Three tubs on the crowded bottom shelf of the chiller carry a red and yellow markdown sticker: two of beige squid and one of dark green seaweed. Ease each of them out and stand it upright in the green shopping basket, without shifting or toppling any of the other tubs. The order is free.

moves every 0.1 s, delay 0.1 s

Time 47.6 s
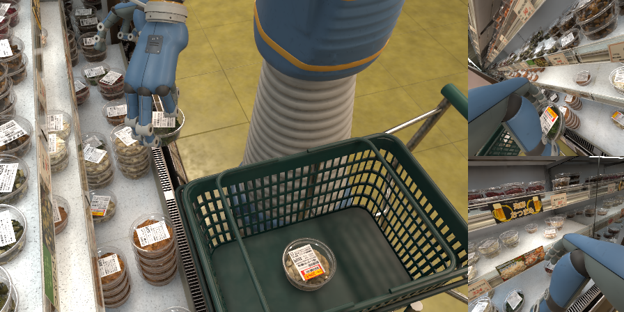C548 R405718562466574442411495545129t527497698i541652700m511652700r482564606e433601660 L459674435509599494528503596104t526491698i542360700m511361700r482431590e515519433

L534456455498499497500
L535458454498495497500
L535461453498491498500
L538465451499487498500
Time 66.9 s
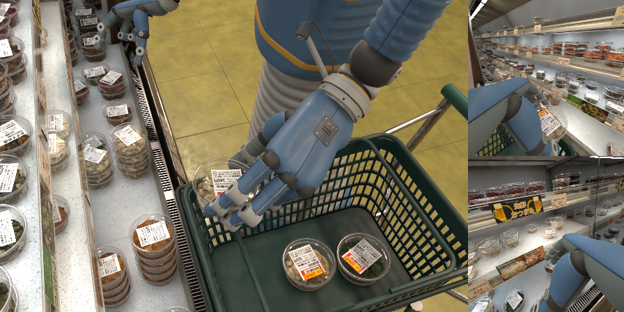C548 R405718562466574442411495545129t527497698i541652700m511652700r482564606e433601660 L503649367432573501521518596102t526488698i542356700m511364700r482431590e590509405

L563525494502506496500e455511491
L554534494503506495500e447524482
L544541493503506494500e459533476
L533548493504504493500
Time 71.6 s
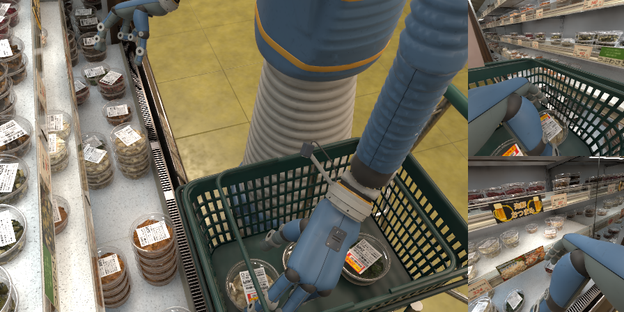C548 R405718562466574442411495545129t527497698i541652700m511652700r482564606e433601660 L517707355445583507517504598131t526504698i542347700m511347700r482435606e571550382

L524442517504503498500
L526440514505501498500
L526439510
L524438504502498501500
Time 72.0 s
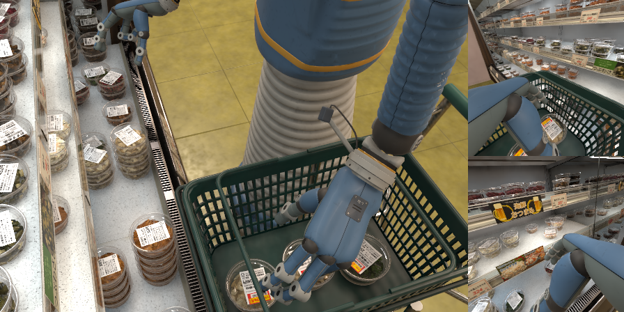C548 R405718562466574442411495545129t527497698i541652700m511652700r482564606e433601660 L524688360447584510519500598131t526504698i542347700m511347700r482435606e570529391

L522439501500497502500e493451538
L518443498498496502500e483459537
L514451497497497502500e480468533
L509462497497497502500e478479525
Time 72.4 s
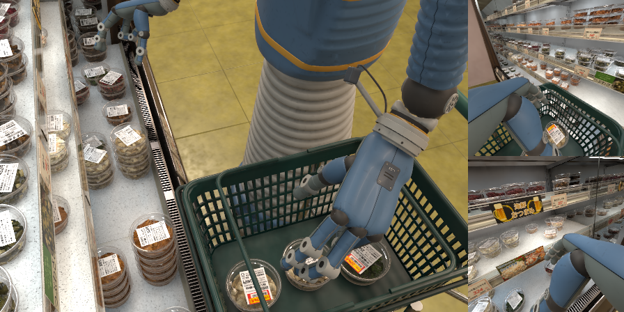C548 R405718562466574442411495545129t527497698i541652700m511652700r482564606e433601660 L532668360446583508515500599131t526504698i542347700m511347700r482435606e570511405

L506474498e476489517
L504485499498499501500
hold
hold
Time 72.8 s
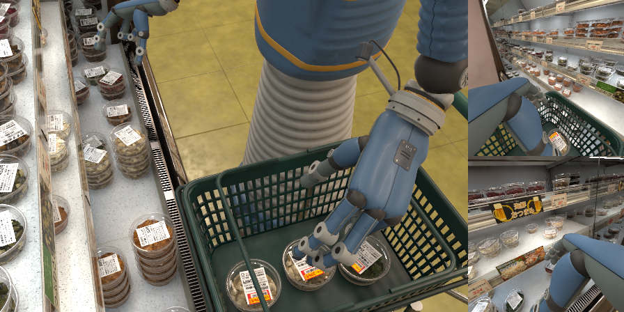C548 R405718562466574442411495545129t527497698i541652700m511652700r482564606e433601660 L534657359444583504512503599131t526504698i542347700m511347700r482435606e563505412

hold
hold
hold
hold
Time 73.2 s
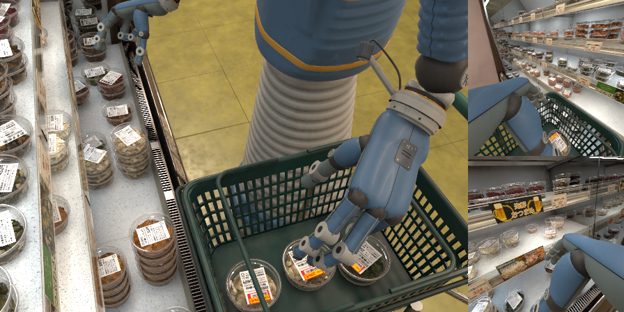C548 R405718562466574442411495545129t527497698i541652700m511652700r482564606e433601660 L535657359444583504512504599131t526504698i542347700m511347700r482435606e563505412

L500497503
L500497504
hold
hold
hold
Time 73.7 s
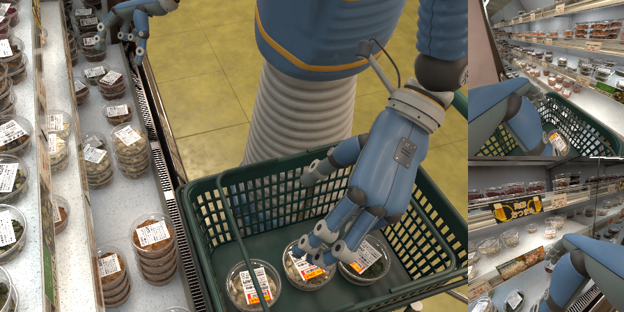C548 R405718562466574442411495545129t527497698i541652700m511652700r482564606e433601660 L534657359444583504512504599131t526504698i542347700m511347700r482435606e562505413

hold
hold
hold
hold
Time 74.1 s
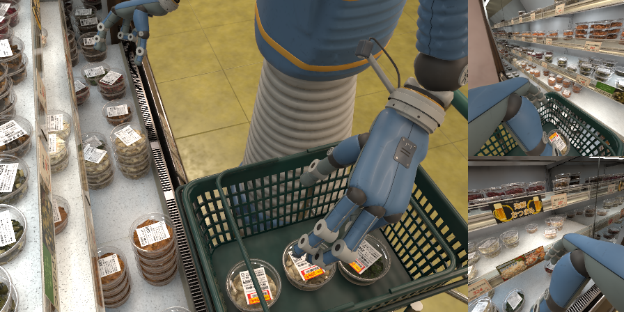C548 R405718562466574442411495545129t527497698i541652700m511652700r482564606e433601660 L534657359444583504512504599131t526504698i542347700m511347700r482435606e562505412

hold
hold
hold
hold
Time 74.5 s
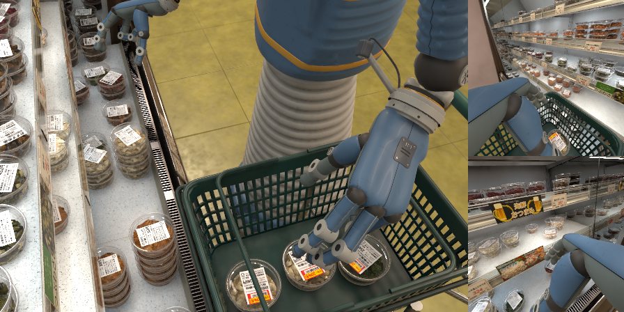C548 R405718562466574442411495545129t527497698i541652700m511652700r482564606e433601660 L534657359444583504512504599131t526504698i542347700m511347700r482435606e562505412

done
